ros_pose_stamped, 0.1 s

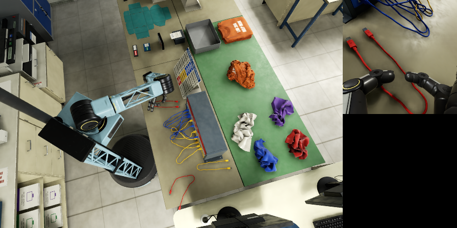R 545 -129 33, -35 -56 -75, -93 33 18, 20, tips 0 -23 158, 30 125 157, 0 21 160, -30 125 157. Camera -26 -639 1659, 30 22 -93, 48 -88 -5
pose: {position: {x: 0.5453, y: -0.1287, z: 0.0327}, orientation: {x: 0.566, y: -0.745, z: 0.127, w: 0.328}}
gripper: {position: 0.0204}
thumb: {thumb_x: 0.0000, thumb_y: -0.0230, thumb_z: 0.1578}
index: {index_x: 0.0303, index_y: 0.1247, index_z: 0.1567}
middle: {middle_x: 0.0000, middle_y: 0.0207, middle_z: 0.1599}
ring: {ring_x: -0.0303, ring_y: 0.1247, ring_z: 0.1569}

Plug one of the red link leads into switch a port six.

pose: {position: {x: 0.5449, y: -0.1386, z: 0.0497}, orientation: {x: 0.621, y: -0.698, z: 0.157, w: 0.320}}
gripper: {position: 0.0201}
thumb: {thumb_x: 0.0000, thumb_y: -0.0226, thumb_z: 0.1582}
index: {index_x: 0.0303, index_y: 0.1252, index_z: 0.1572}
middle: {middle_x: 0.0000, middle_y: 0.0201, middle_z: 0.1605}
ring: {ring_x: -0.0303, ring_y: 0.1248, ring_z: 0.1568}
